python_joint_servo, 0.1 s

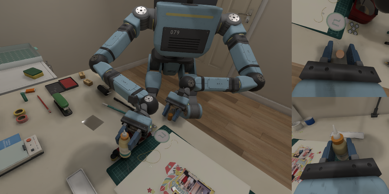R joints 60 32 -70 81 -17 -71 -92, 819 -290 94, 90 -42 -14, -43 -90 0, 34. L joints 60 11 -80 93 21 -59 -126, 625 -116 27, 65 -45 -61, -56 -83 0, 40. Torso joints 149. Camera 1094 -244 493, -79 2 -61, -2 100 6
right.servo_j([1.039, 0.552, -1.218, 1.420, -0.304, -1.233, -1.601])
right.gripper.move(0.034)
left.servo_j([1.042, 0.198, -1.390, 1.628, 0.362, -1.022, -2.207])
left.gripper.move(0.040)
torso.move(0.149)

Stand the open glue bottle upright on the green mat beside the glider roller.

right.servo_j([1.060, 0.459, -1.201, 1.273, -0.328, -1.325, -1.582])
right.gripper.move(0.025)
left.servo_j([1.043, 0.201, -1.390, 1.633, 0.364, -1.025, -2.206])
